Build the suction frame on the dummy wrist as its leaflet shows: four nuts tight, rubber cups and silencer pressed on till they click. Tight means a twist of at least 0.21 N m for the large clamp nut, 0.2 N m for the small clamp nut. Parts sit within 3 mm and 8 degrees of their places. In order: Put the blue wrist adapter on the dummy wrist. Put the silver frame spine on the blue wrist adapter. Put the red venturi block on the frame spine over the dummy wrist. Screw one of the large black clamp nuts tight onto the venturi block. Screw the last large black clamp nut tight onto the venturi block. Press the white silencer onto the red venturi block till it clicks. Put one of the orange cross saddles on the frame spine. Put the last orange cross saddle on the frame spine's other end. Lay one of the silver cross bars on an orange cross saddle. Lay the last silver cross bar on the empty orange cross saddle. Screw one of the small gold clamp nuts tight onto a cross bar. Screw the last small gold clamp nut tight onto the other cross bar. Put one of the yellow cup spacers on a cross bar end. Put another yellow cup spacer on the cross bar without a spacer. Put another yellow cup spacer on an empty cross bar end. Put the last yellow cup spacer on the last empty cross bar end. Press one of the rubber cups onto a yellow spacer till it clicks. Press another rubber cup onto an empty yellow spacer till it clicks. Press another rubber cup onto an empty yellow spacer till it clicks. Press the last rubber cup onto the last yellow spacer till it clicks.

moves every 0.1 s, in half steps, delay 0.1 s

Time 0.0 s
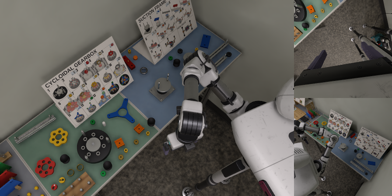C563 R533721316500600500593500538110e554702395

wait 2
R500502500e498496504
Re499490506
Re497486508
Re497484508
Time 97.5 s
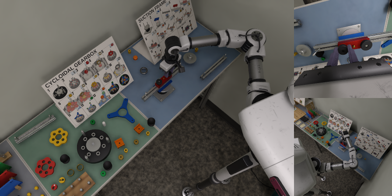C563 R533773429500600499417500444028e622713434

R498502502502616500500
R498502502502616500500
R498502502502614500500
R498502502502614500500e498484496
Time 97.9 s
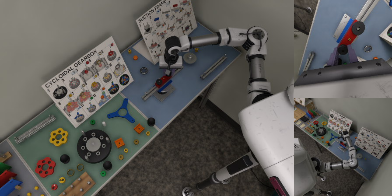C563 R533773429500600500403500522028e622708433

R498502502502614500500
R498502502502608500500
R500502502502570500500
hold
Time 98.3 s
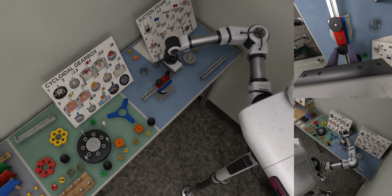C563 R533773429500600500446500584028e622705432

R500502502
hold
R500502502502500498510
hold
hold
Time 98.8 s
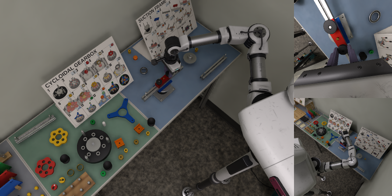C563 R533773429501600500450500586028e622704432

hold
R500500500500492500500
R500500500500454500500
R500500500500412500500
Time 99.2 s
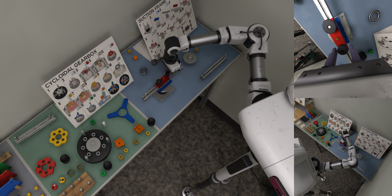C563 R533773429501600500446500584038e622705432

R500500500500388500500
R500498500500384500500
R500498500498384500500
R500500500498384500500
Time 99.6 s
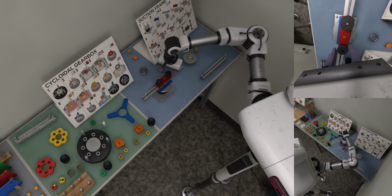C563 R533773429500600501402500521038e622709433

R500500500500384500500e503528506
R500500500500384500500
R500500500500384500500
R498500500500384500500
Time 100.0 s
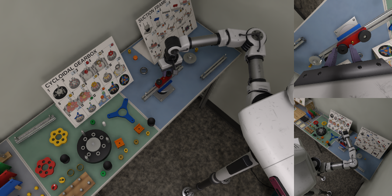C563 R533773429500600500418500442038e622714434

R498498500500384500500
R500500500500384498500
R500500500500384498500
R500500500500384500500
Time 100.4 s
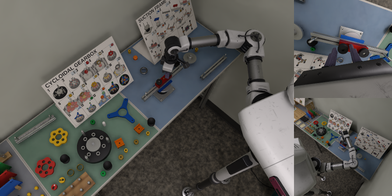C563 R533773429501600500488501401038e622717435

R500500500500384500500
R502500500500384500500
R500498500498384500500e500518502
R500498500498386498500
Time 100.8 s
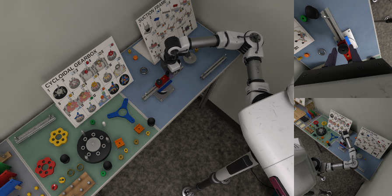C563 R533773429500600501565500424038e622720435

R500500500500384498500
R500500500500384500500
R500500500500384500500
R500500500500384500500
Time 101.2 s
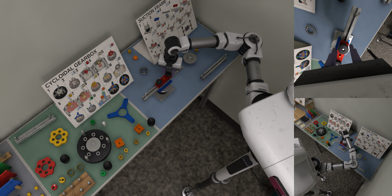C563 R533773429500600500600500496038e622722435

R500500500500384498500
R500500500500384498500e494514501
R500498500500384498500
R500500500498392500500
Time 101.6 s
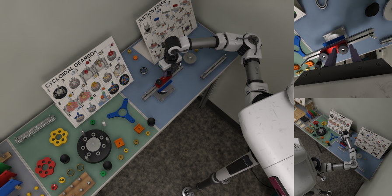C563 R533773429501600501570499571038e621724436

R500498502500430500500
R500500500
R500500500500496500500
R500500500500500500461
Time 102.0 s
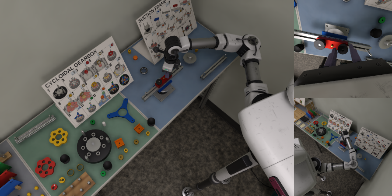C563 R533772429500600501536499593038e621725436

hold
hold
hold
hold
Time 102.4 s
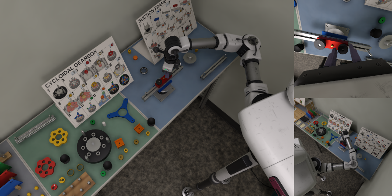C563 R533772429500600501536499593030e621725436

hold
R500500500500508500500
R500500500500546500500
R500500500500590500500
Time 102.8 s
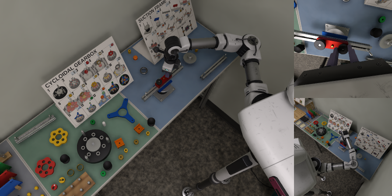C563 R533772429500600501547499588029e621724436

R500500500500612500500
R500500500500616500500e500496500
R500500500500616502500
R500500500500618502500
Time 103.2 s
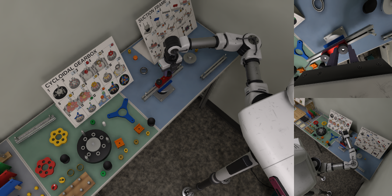C563 R533772429501600500596499527029e622723436

R498500500500618500500
R498500500500618500500
R498500500502616502500
R498500500502616502500e504494500
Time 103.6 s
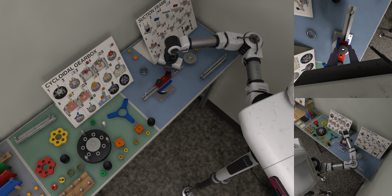C563 R533772429501600500584499446029e622720435

R498502500502618502500
R498502500500618502500
R498502500500616502500
R498502500502616500500
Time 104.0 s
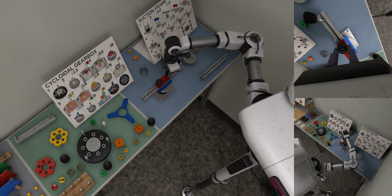C563 R533772429501600500516500401029e622718435

R498502502502618500500
R498502502502618500500
R498502502502618500500
R498502502502616500500e500488498
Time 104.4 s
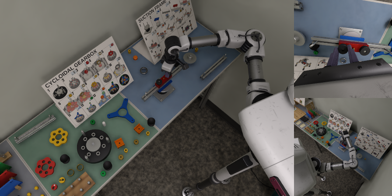C563 R533772429501600500430500429029e622714434

R498502502502616500500
R498502502502618500500
R498502502502618500500
R498502502502616500500
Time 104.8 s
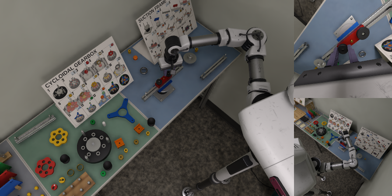C563 R533772429500600500400500494029e622711434

R498502502502616500500
R498502502502618500500
R498502502502618500500e495478495
R498502502502610500500
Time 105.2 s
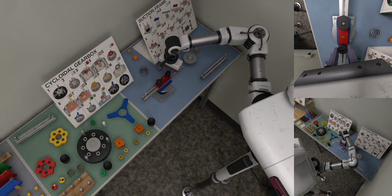C563 R533772429500600500428500570029e622706433

R498502502502570500500
R498502502502528500500
hold
hold
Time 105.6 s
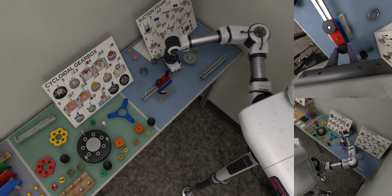C563 R533772429500600500454500589029e622704432

R498502502500498500510
hold
hold
R500502500502500500500
R502500500502492500500
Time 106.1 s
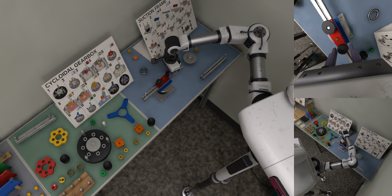C563 R533773429500600500454500589039e622704432

R500498500500454500500
R500498500498410500500
R500500500500388500500
R500500500500384500500
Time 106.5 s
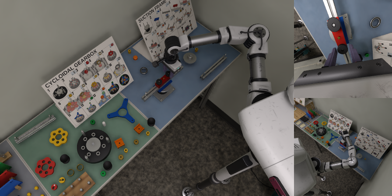C563 R533773429500600500422500562039e622707433

R500500500500384500500e499528506
R500500500500382498500
R500502500500382498500
R498500500500384500500
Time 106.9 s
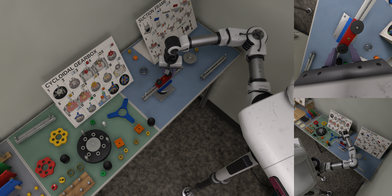C563 R533773429501600500401501483039e622712434

R500500500500384500500
R500500500500382500500
R500500500498382500500
R500500500498384500500
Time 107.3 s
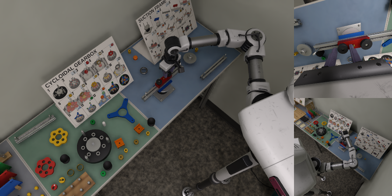C563 R533773429500600500455501410039e622715435

R500500500500384500500e500524504
R500500500500384500500
R500500500500382498500
R500500500500382498500
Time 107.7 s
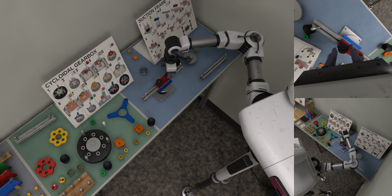C563 R533773429500600500526500403039e622719435

R500500500500384500500
R500500500500384500500
R500500500500384500500
R500500500500382498500
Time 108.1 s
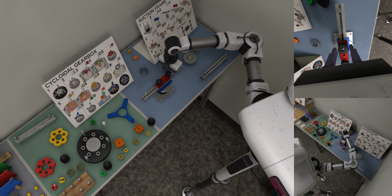C563 R533773429500600501593500464039e622721435

R500500500500382498500e496514500
R500498500498384500500
R500500500498384500500
R500498500500384498500
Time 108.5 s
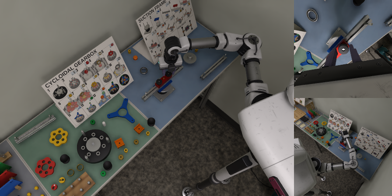C563 R533772429500600500589500545039e622724435

R500500500500382498500
R500500500500390500500
R500500500500430500500
R500500500500472500500
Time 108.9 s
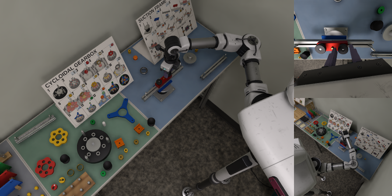C563 R533772429500600500540500591039e621725436

hold
R500500500500500500461
hold
hold
hold
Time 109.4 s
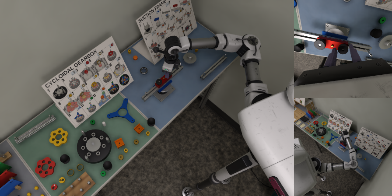C563 R533772429500600500536500593039e621725436

hold
hold
R500500500500508500500
R500500500500546500500
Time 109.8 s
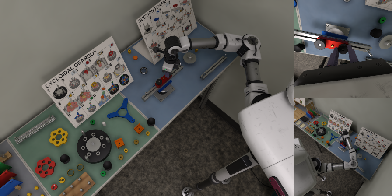C563 R533772429500600500536500593028e621725436

R500500500500590500500
R500500500500612500500e498498500
R500500500500616500500
R500500500500616500500
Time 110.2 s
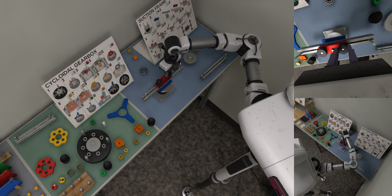C563 R533772429501600500584499555028e621724436

R500500500502618500500
R500500500502618500500
R498502498502618502500
R498500498502616502500
